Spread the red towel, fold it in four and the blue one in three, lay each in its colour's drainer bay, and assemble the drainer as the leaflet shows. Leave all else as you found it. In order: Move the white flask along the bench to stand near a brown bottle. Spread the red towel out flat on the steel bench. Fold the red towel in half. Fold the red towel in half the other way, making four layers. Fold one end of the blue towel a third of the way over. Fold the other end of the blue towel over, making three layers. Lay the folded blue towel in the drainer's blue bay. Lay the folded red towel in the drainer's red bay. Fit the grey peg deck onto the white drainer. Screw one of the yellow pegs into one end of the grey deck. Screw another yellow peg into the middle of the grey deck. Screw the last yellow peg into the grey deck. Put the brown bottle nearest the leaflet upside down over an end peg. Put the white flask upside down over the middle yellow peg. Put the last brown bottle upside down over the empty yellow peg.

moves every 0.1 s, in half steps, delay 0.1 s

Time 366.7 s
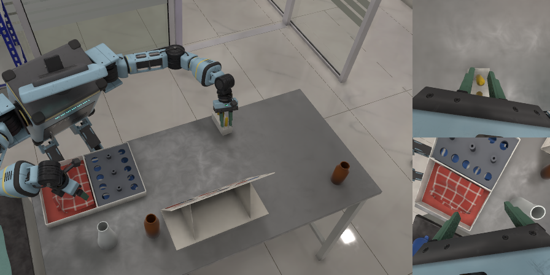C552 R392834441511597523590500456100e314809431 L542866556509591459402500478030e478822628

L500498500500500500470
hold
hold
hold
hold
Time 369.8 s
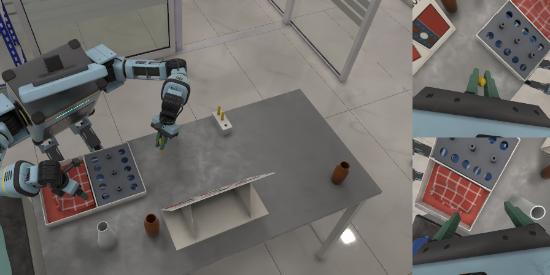C552 R392834441511597523590500456100e314809431 L465838497474591467421500562013e481812591

L413510433498528501500e482498419
L414510432498530501500
L415512434500530500500
L413512435500528500500
L413512435500528500500e458496416
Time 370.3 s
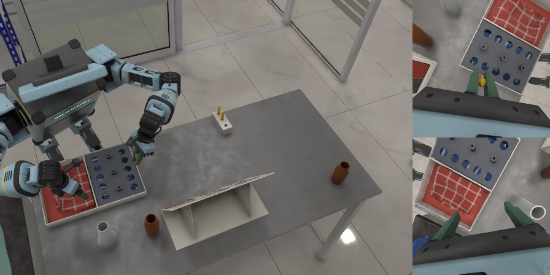C552 R392834441511597523590500456100e314809431 L442841480466591475441500581013e475812568

L413514435500528500500
L420518438500526500500
L444538458498520501500
L472550477497510499500
L491538491
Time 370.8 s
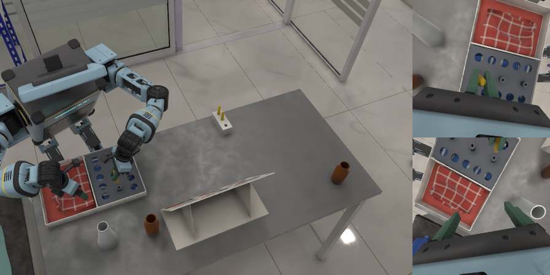C552 R392834441511597524590500456100e314808431 L422848465461591484461500592013e463814548

L499514498500500500500
L500500500
hold
hold
hold
L506510506
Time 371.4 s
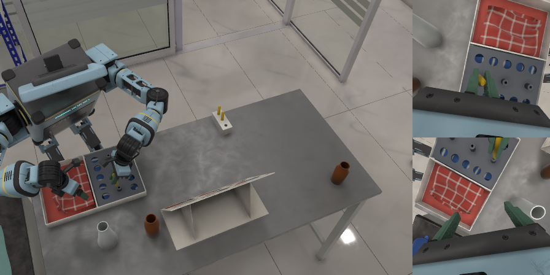C552 R392834441511597523590500456100e314808431 L422851465461591484461500592013e462816546

L508520511
L506530508
L504530503e506510506
L500520500
hold
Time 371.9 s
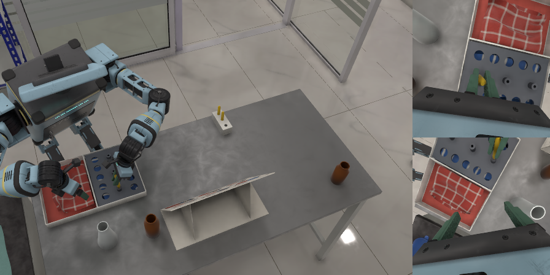C552 R392834441511597523590500456100e314809431 L423856466461591483461500592013e464819548

hold
hold
L500510500
L500520500
L500524500
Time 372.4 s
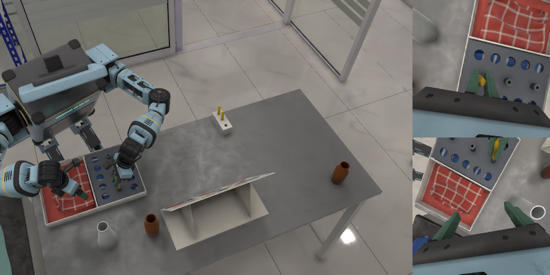C552 R392834441511597523590500456100e314809431 L423859466461591484461500592013e464820548

L500524500
L500526500
L500522500
L500506500
L500488500
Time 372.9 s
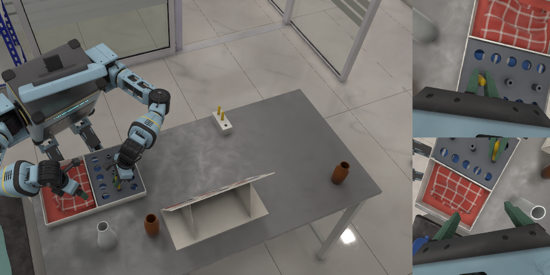C552 R392834441511597523590500456100e314809431 L423859466461591483461500592013e464821549

L500484500
hold
hold
hold
L501486502
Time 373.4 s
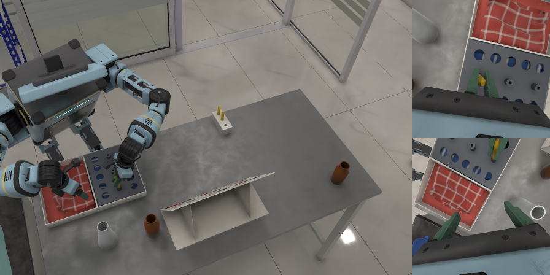C552 R392834441511597523590500456100e314809431 L423858466462591483461501592013e464820548

L501478502
L501492502
L498510501
L500514500
hold
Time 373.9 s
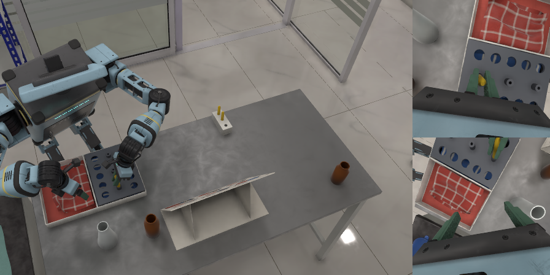C552 R392834441511597523590500456100e314809431 L423857466462591484461500592013e464819548

hold
hold
L500512500
L500524500e504508503
L500534500e504512503
L500542500
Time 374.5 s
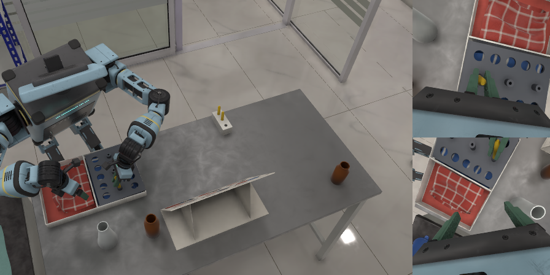C552 R392834441511597523590500456100e314809431 L423858466462591484461500592013e464820548

L500544500
L503540501
L503522501
L503508501
L501496502
